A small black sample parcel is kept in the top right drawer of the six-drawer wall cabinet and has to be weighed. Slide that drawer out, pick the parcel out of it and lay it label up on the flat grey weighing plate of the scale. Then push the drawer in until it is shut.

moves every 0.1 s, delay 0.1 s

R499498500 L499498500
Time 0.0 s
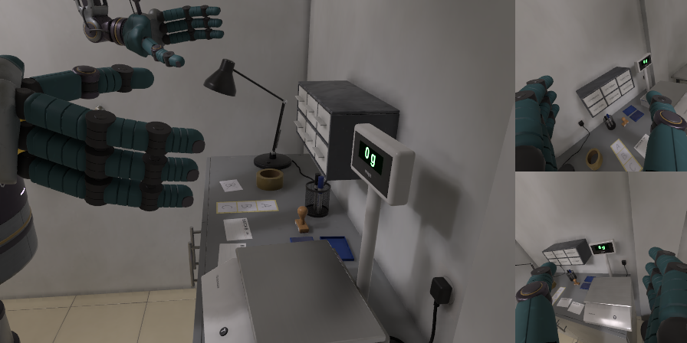C523 R468531369588514544540527412202t500381732i537616735m500616735r463616735e374409316 L455520545593507464464538415202t500620732i537383734m500383734r463383734e348406570

Rt500512505i500494503m500494503r500494503
Rt500550516i500470511m500470511r500470511
Rt500602513i500436516m500436516r500436516
Rt500640489i500418511m500418511r500418511 L498499500
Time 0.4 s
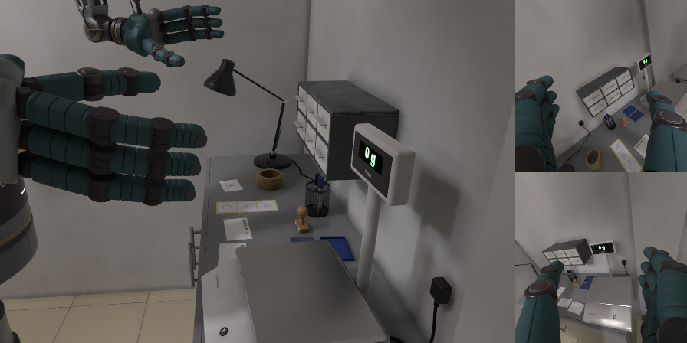C523 R468531369588514544540527412096t500448749i537572749m500572749r463572749e374409316 L455519545593507464464537415202t500620732i537383734m500383734r463383734e348406569

Rt500636461i500430503m500430503r500430503
Ri500461499m500461499r500461499
Ri500482498r500482498
Rt500533477i500492498m500475498r500492498
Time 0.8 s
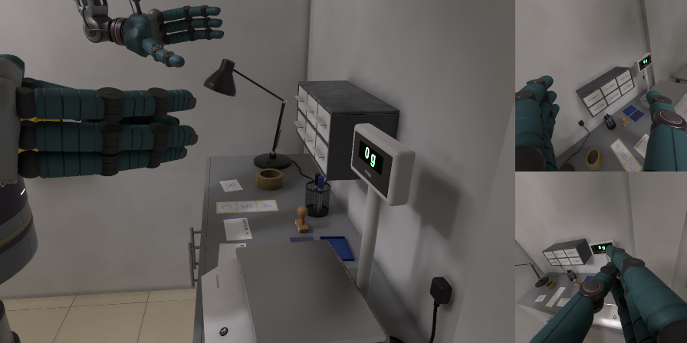C523 R468531369588514544540527412000t500529731i537519750m500550753r463519750e374409316 L455520545593507464464537415202t500620732i537383734m500383734r463383734e348406570

Rt500521486i500501500m500481499r500501500
Rt500490504i500506501r500506501
Rt500489504i500506500r500506500
Rt500490504i500506500m500481499r500506500
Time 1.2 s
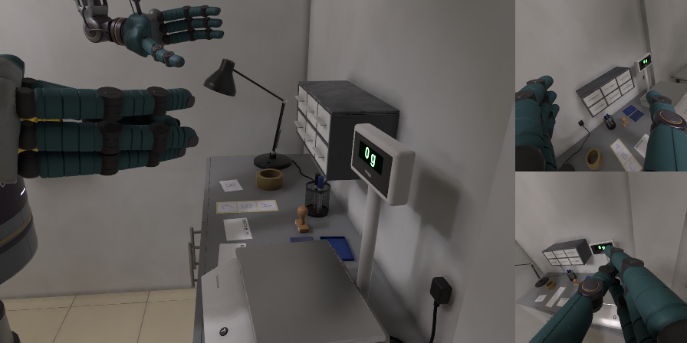C523 R468531369588514544540527412000t500522734i537521750m500544753r463521750e374409316 L455520545593507464464537415202t500620732i537383734m500383734r463383734e348406570

Rt500490504i500506500r500506500
Rt500490504i500515502r500515502
Rt500490504i500515502r500515502
Rt500490503i500515502r500515502
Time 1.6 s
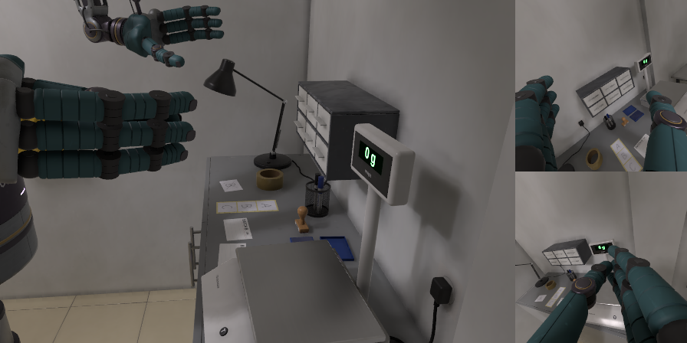C523 R468531369588514544540527412000t500510739i537534751m500534752r463534751e374409316 L455520545593507464464537415202t500620732i537383734m500383734r463383734e348406570

Rt500490503i500515501r500515501
Rt500489503i500515501r500515501
Rt500489503i500513500r500513500
Rt500489503i500511500r500511500
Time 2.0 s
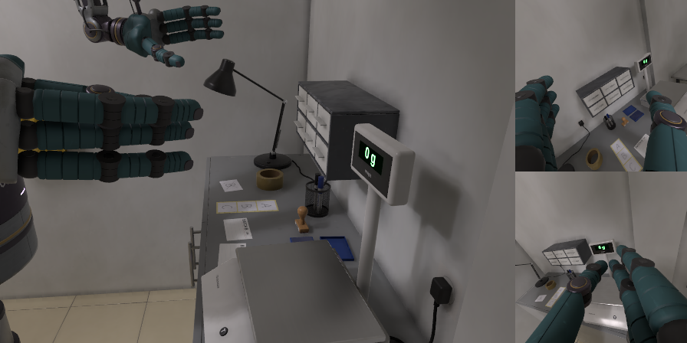C523 R468531369588514544540527412007t500496743i537554752m500531752r463554752e374409316 L455520545593507464464537415202t500620732i537383734m500383734r463383734e348406570

Rt500489502i500509499r500509499
Rt500489502i500509499r500509499
Rt500489502i500509499r500509499
Rt500489502i500512499r500512499
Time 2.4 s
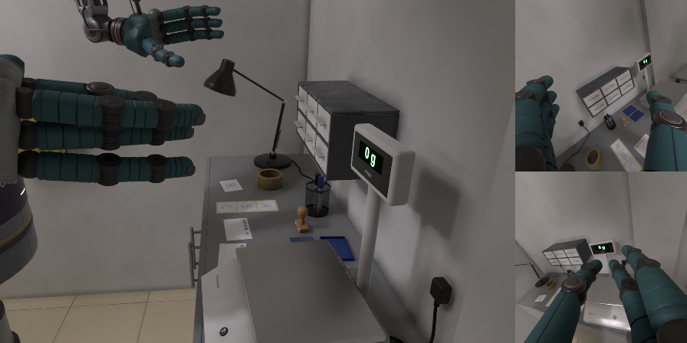C523 R468531369588514544540527412018t500485745i537564751m500531752r463564751e374409316 L455520545593507464464537415202t500620732i537383734m500383734r463383734e348406570

R498498500t500489501i500513499r500513499
R497497500t500489501i500511498r500511498
Rt500489501i500508498r500508498
Rt500489500i500508498r500508498
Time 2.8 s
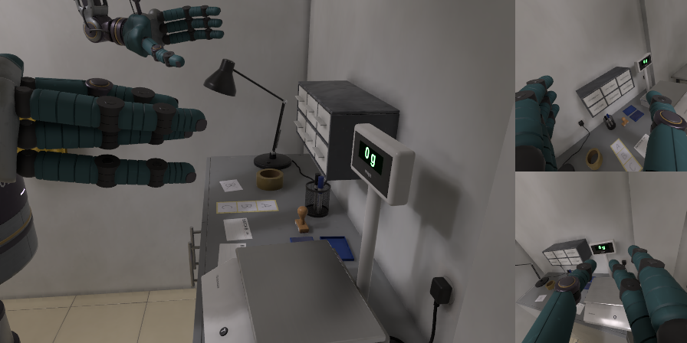C523 R467530369588514544540527412032t500471747i537577749m500531752r463577749e374409317 L455520545593507464464537415202t500620732i537383734m500383734r463383734e348406570

Rt500491499i500512498r500512498
Rt500492499i500513497r500513497
Rt500492499i500511497r500511497 L500499499t500496500i500504500m500504500r500504500
R501500501501500501500t500492498i500510497r500510497 L502500496498499500500t500491500i500509500m500509500r500509500
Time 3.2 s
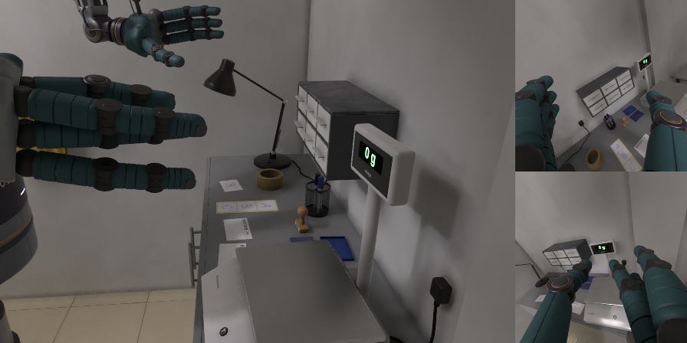C523 R468531369588514544540527412042t500461746i537591746m500531752r463591746e374409316 L455520545593507464464537415202t500618732i537384735m500384735r463384735e348406570

R504500502502500502500t500492498i500512497r500512497 L505502492495498501500t500488500i500512500m500512500r500512500
R506499504502500503500t500492498i500513496r500513496 L510505487491495503500t500490500i500511500m500511500r500511500
R507498505502501505500t500493498i500510497r500510497 L514508482487493504500t500492500i500511500m500511500r500511500
R509497507503501506500t500493497i500508497r500508497 L516511477484492504500t500494500i500511500m500511500r500511500
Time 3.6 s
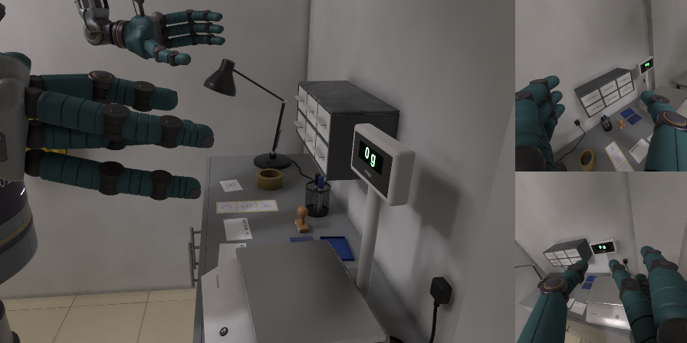C523 R470531371588517545538531413051t500452744i537605742m500531752r463605742e374407318 L460522540595506469468526409177t500605732i537400735m500400735r463400735e352409571

R511496510505501507500t500493497i500508497r500508497 L517513476483492504500t500494500i500511500m500511500r500511500
R513496511505502508500t500493497i500507497r500507497 L519514476482492504500t500493500i500511500m500511500r500511500
R514495513505502509500t500493497i500507497r500507497 L520513475482493504500t500492500i500511500m500511500r500511500
R514496514505502510500t500493496i500507497r500507497 L519513476482493504500t500491499i500511500m500511500r500511500
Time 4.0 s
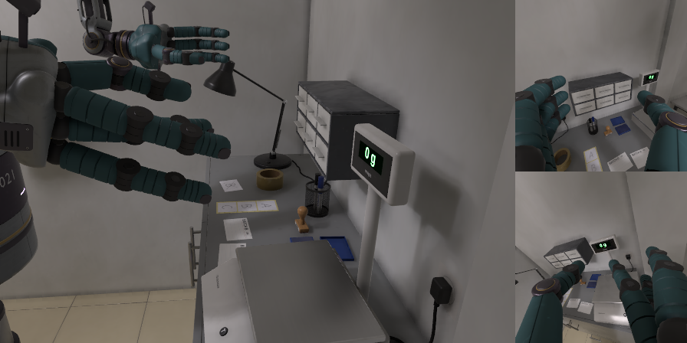C523 R477530376586524544531543415059t500443739i537615738m500531752r463615738e373403324 L469529530598504479479497402151t500596733i537416735m500416735r463416735e363418575

R515495514505502510500t500493496i500508496r500508496 L518513476481493503500t500491499i500511500m500511500r500511500
R514495515505502510500t500493496i500508496r500508496 L518514475481493503500t500491499i500512500m500512500r500512500
R514495515505502510500t500493496i500508496r500508496 L520513475481493502500t500490500i500512500m500512500r500512500
R514495516505503510500t500493496i500510495r500510495 L520513475481494502500t500490500i500512500m500512500r500512500
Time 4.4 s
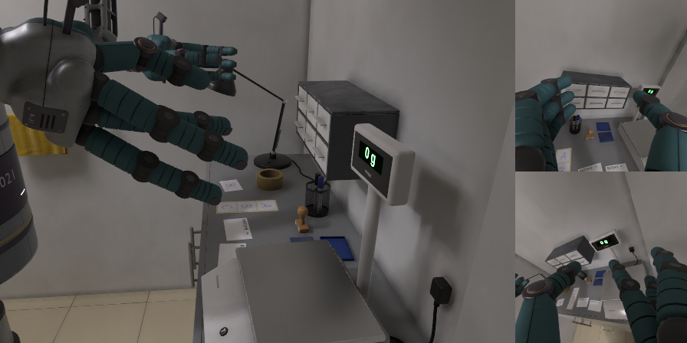C523 R483529382583533544522554419067t500436735i537625734m500531752r463625734e372397330 L478534521599503488489470405126t500585732i537431735m500431735r463431735e377431578

R514495515505503510500t500496497i500509495r500509495 L520513475481494502500t500489500i500512500m500512500r500512500
R513495516505503509500i500508495r500508495 L520513475481494501500t500489500i500512500m500512500r500512500e531541504
R512495516505503509500i500508495r500508495 L520513475481494501500t500489500i500512500m500512500r500512500
R512494517505503509500i500510494r500510494 L519513475481495500500t500489500i500512500m500512500r500512500
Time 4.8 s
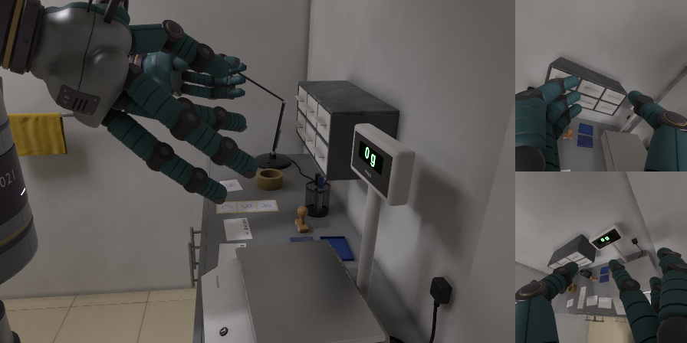C523 R488529388581540544512561422070t500433732i537634728m500531752r463634728e371394335 L486540513600502495497449414102t500574732i537444735m500444735r463443735e389447579

R512494517504504509500i500511493r500511493 L519513475481496500500t500488500i500512500m500512500r500512500
R512495518504504509500i500510493r500510493 L520513476480495500500t500488500i500512500m500512500r500512500
R511495518504504509500i500509494r500509494 L520513475480496499500t500488500i500513500m500513500r500513500
R511495517505504509500i500510493r500510493 L520513475480496499500t500488500i500513500m500513500r500513500
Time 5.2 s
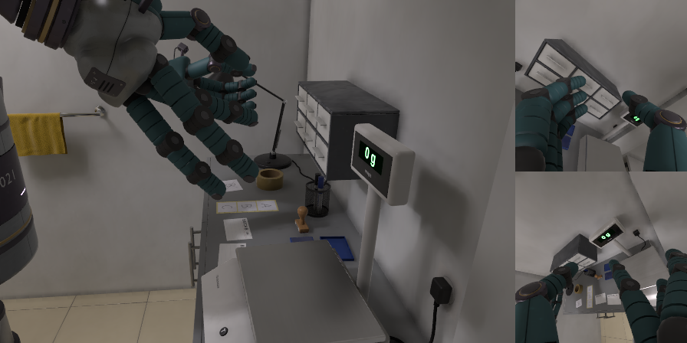C523 R494527397576549542497568427070t500433732i537649719m500531752r463649719e370391339 L496546501600501502502425434069t500558732i537461735m500461735r463461735e400464578

R510495518505504509500i500509493r500509493 L520513475481497499500t500488500i500513500m500513500r500513500
R510495517504504509500i500507494r500507494 L521513475480497499500t500488500i500513500m500513500r500513500e517547493
R509495518504504509500i500507494r500507494 L521513476480497499500t500488500i500506500m500506500r500506500e515547492
R509495518504504509500i500508493r500508493 L520514477480497498500t500488500i500506500m500506500r500506500e514547491
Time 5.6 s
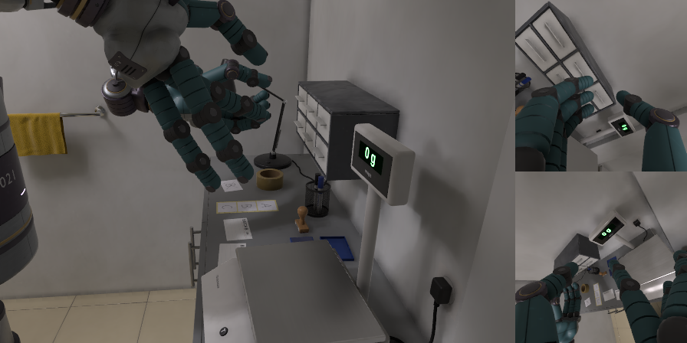C523 R499527404572557541483571432070t500433732i537658711m500531752r463658711e371390342 L505552492600501507504409458042t500544732i537473735m500473735r463473735e408484574

R508495518504504508500i500507494r500507494 L520513476481498498500t500487500e513544488
R508496515504504507500 L520514475480499498500t500488500
R506496514503504507500 L520513476480499498500t500487500
R505497511502503506500 L519512478482500498500t500497499i500502499m500502499r500502499
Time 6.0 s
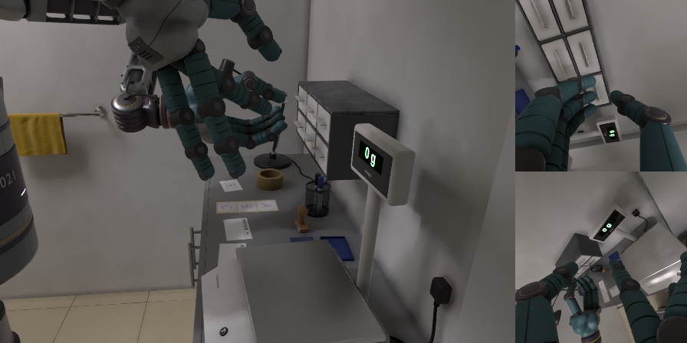C523 R502526410567563539470572437070t500433732i537664706m500531752r463664706e373390344 L514558482599500511501401485024t500529732i537477735m500477735r463477735e413502569

R503497510502502504500 L516510480484500498500t500492497i500506498m500506498r500506498
R502497507502502502500 L511507486488501499500t500496500i500501500m500501500r500501500
R501497505 L506503491493501499500t500494498i500502499m500502499r500502499
R499497503501500501500 Lt500490497i500504499m500504499r500504499
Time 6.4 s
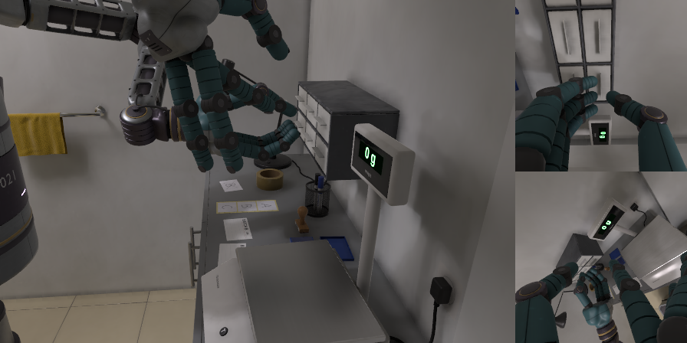C523 R503526413566564539466572439070t500433732i537664706m500531752r463664706e374390345 L518561477599500511500400499017t500525731i537480734m500480734r463480734e415512565

L499499499499501500500t500501500i500499500m500499500r500499500
R498499499500500500500 Lt500503502i500496501m500496501r500496501
hold
hold
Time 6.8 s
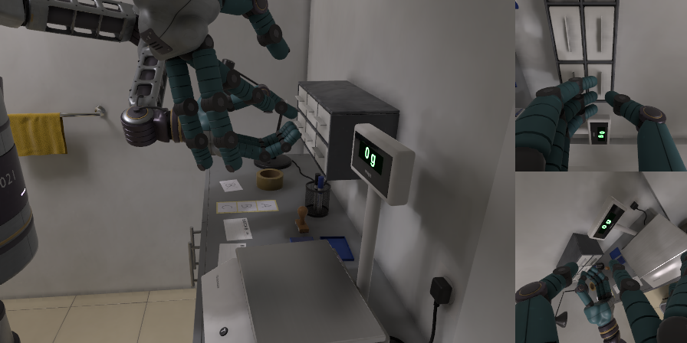C523 R503526413566564539466572440070t500433732i537664706m500531752r463664706e374391344 L518562477599500510500400500019t500525731i537478734m500478734r463478734e415512565

R499498500 Lt500501501
hold
hold
L498496500
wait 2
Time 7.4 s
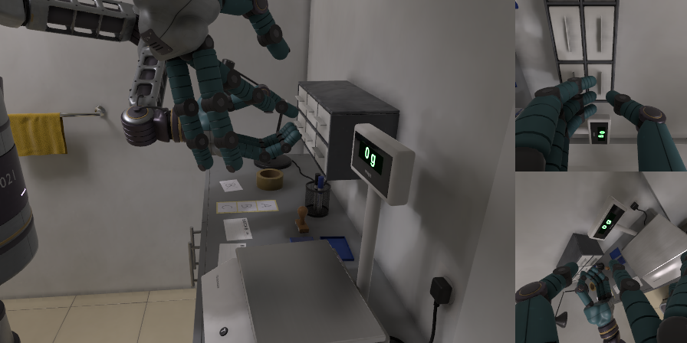C523 R503526413566564539466572439070t500433732i537664706m500531752r463664706e374391344 L518561477599500510500400500020t500526732i537477734m500477734r463477734e415511565

hold
L505498502
L512498503
L522498505
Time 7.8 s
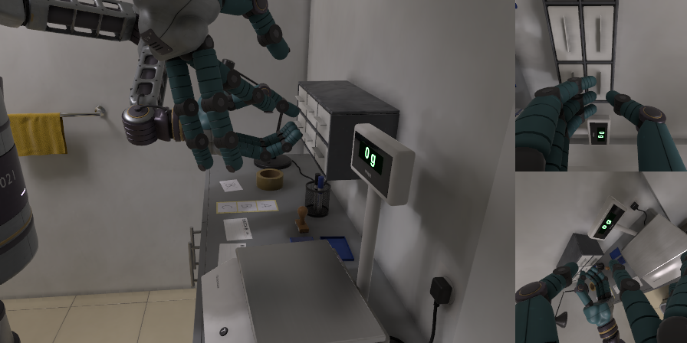C523 R503526413566564539466572439070t500433732i537664706m500531752r463664706e374391344 L522561478599499510499400500020t500526732i537477734m500477734r463477734e415511565

L527499506
L526499506
L521499505e501499499
L514498503
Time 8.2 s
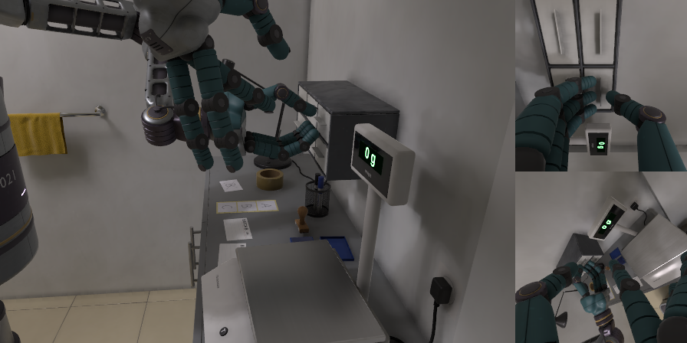C523 R503526413566564539466572439070t500433732i537664706m500531752r463664706e374391344 L532561479599499511499400500020t500526732i537477734m500477734r463477734e416510564

L508498502
hold
hold
L502499501
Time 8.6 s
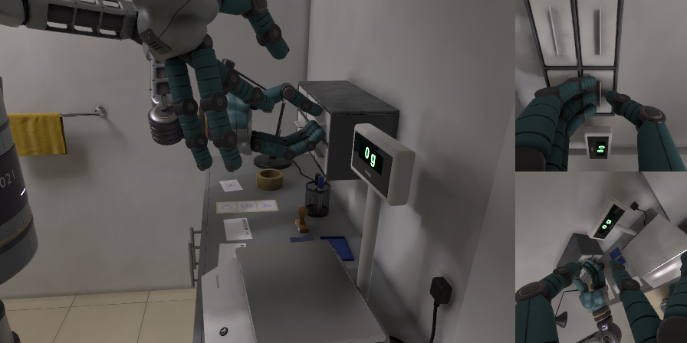C523 R503525413566564539466572439070t500433732i537664706m500531752r463664706e374391344 L533561480599499510499400500019t500525732i537477734m500477734r463477734e416510564

hold
hold
R501498504500501502500 L499499500t500496500i500504500m500504500r500504500
R503498508501503504500 L497499500
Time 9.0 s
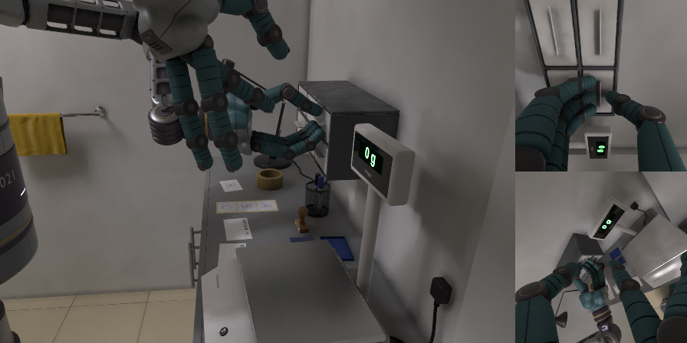C523 R504526414565565539464571440070t500433732i537664706m500531752r463664706e375391345 L533561479600499510499400500016t500523732i537479734m500479734r463479734e416510564

R506497515503505507500 Lt500496500i500504500m500504500r500504500
R507496520504507510500 Lt500496500i500504500m500504500r500504500
R508495525504509512500 Lt500496500i500504500m500504500r500504500
R509495529504510513500 Lt500496500i500504500m500504500r500504500
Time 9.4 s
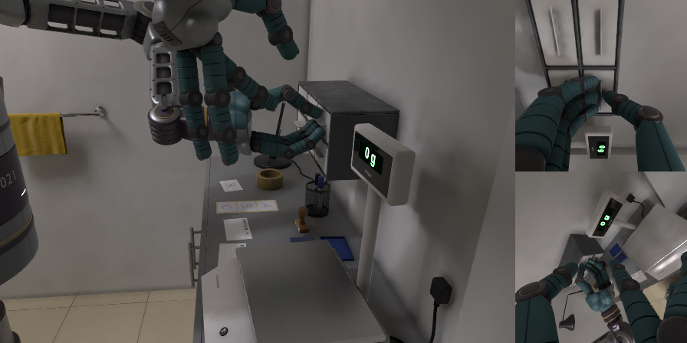C523 R507525421559571537450569447070t500433732i537664706m500531752r463664706e379390349 L533561479599500510500400500008t500519732i537483734m500483734r463483734e416510564

R509495529504511514500e523502522 Lt500496500i500504500m500504500r500504500
R510496528504512514500e525506517 Lt500496500i500504500m500504500r500504500
R509497526504512513500e527508515 Lt500496500i500505500m500505500r500505500
R508498528504511513500e528510515 Lt500496500i500500501m500499500r500505500
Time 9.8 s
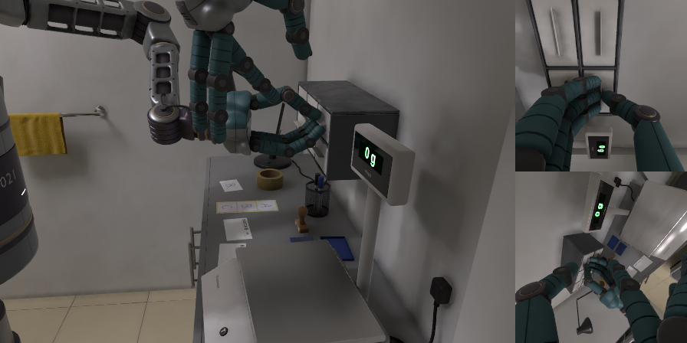C523 R510525432549581533429559461070t500433732i537664706m500531752r463664706e387392357 L533561480599500510500400500000t500515732i537487735m500487735r463487735e416510564

R508498527503512512500e529512515 Lt500493497i500503498m500503498r500503498
R507499527502512512500e530514515 Lt500486493i500508496m500508496r500507496
R507499526502513512500 Lt500479489i500512494m500512495r500511494
R507499525502513512500 Li500511495m500511496
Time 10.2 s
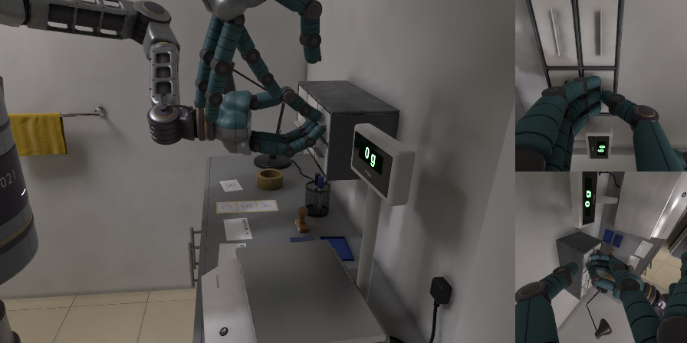C523 R513525444536589528412542480070t500433732i537664706m500531752r463664706e398396363 L533561480599500510500400500000t500513731i537488734m500488734r463488734e416509564

R506499526501513512500e530516521 Lm500511496
R506500525501513511500e531519519 Li500511496r500511496
R506500524500514511500e531519521 L496498499
R505501524500514511500e531521522 L491498499
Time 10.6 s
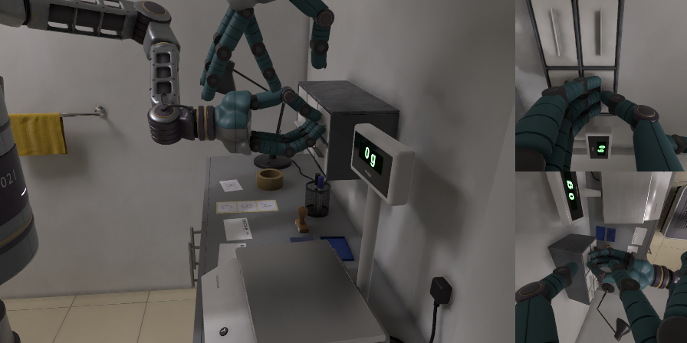C523 R515526453525594523404527496070t500433732i537664706m500531752r463664706e409402371 L533561480599500510500400500000t500513731i537488734m500488734r463488734e416509564

R505501525500514510500e531524522 L481498498
R504502525499514510500e532528522 L471498497
R504501524498514510500e532529525 L463497496
R505501523498514510500e530529529 L460497496
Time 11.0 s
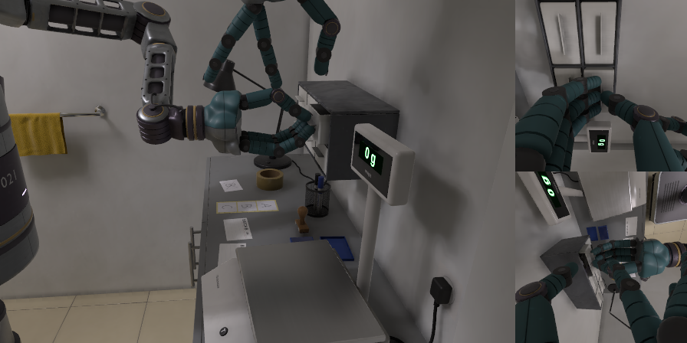C523 R517527464512598517402509518070t500433732i537664706m500531752r463664706e421412380 L521561479600501510501400500000t500513731i537488734m500488734r463488734e415510566

R506503522498514510500e529531531 L459497495e491515506
R505504523497514510500e529535532 L459497495e483530511
R504504523496514509500e529538533 L463497496e478538512
R504504522496514509500e526540536 L468497497e478537511
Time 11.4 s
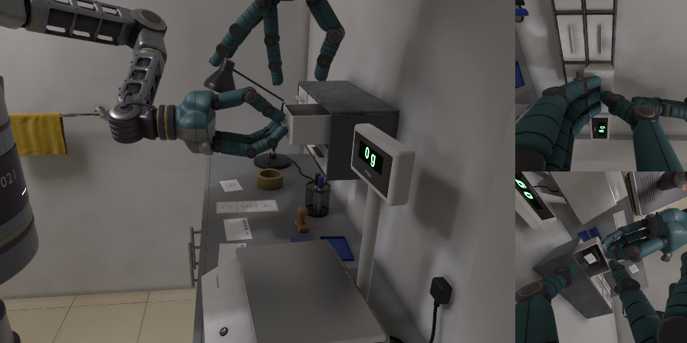C523 R519529474499599511408495538070t500433732i537664706m500531752r463664706e432424393 L505561477599501510501400500000t500513731i537488734m500488734r463488734e408519570

R504506520496514508500e522540539 L479497498e485525505
R504509518496513507500e520541538 L488497498
R502512515496509505500e517538531 L495497499
R501514509497506504500
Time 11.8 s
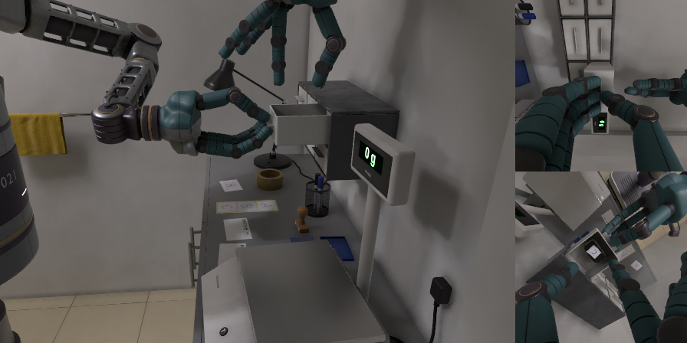C523 R521532480490599507416488552070t500433732i537664706m500531752r463664706e439439406 L502561477599501510501400500000t500512731i537488734m500488734r463488734e405526572

R499513503
R498509500500501500500
R498503498
L497497499
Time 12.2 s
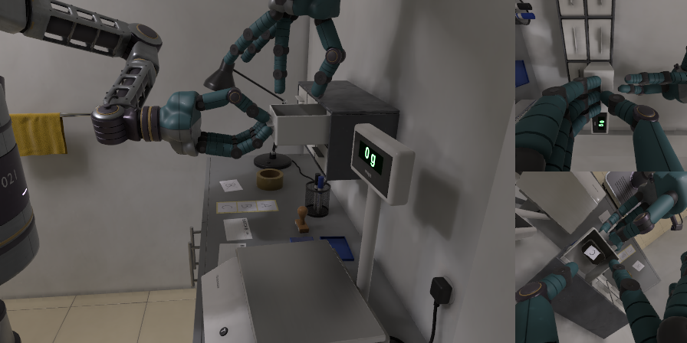C523 R521537482487599506417486555070t500433732i537664706m500531752r463664706e441443409 L501561477599500510500400500000t500512730i537488735m500488734r463488735e405526572

hold
R499498499 Lt500483492i500512495m500512495r500512495
hold
hold
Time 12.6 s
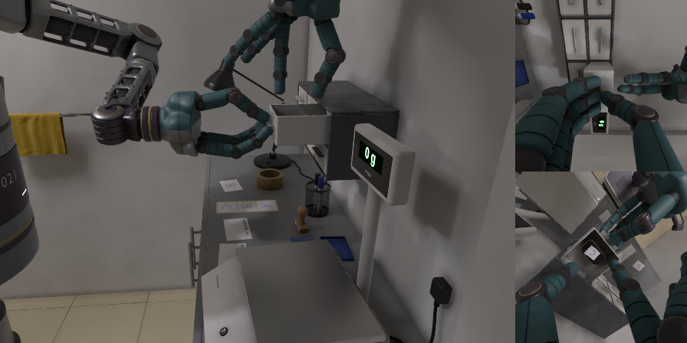C523 R521537481488599506417487554070t500433732i537664706m500531752r463664706e441443409 L501561477599500510500400500000t500512730i537488735m500488734r463488735e405526572

hold
hold
R497498498
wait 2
R498497498
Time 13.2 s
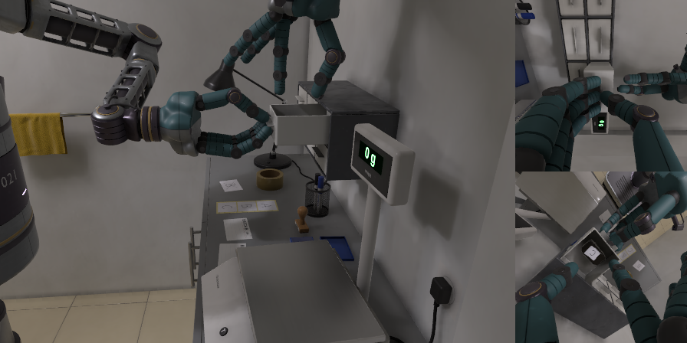C523 R521537481488599506417487554070t500433732i537664706m500531752r463664706e441443409 L501561477599500510500400500000t500512730i537488735m500488734r463488735e405526572

hold
hold
R496504499500502500500
R495510500499505500500 Li500513494r500513494
R494519500499506500500
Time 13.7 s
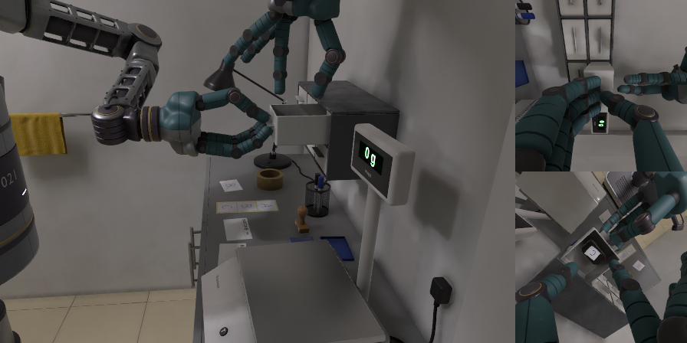C523 R520539481488599506419487557070t500433732i537664706m500531752r463664706e441443408 L501561477599500510500400500000t500512730i537488735m500488734r463488735e405526572

R495522500499506500500
R496524499
R497521498
R498517498
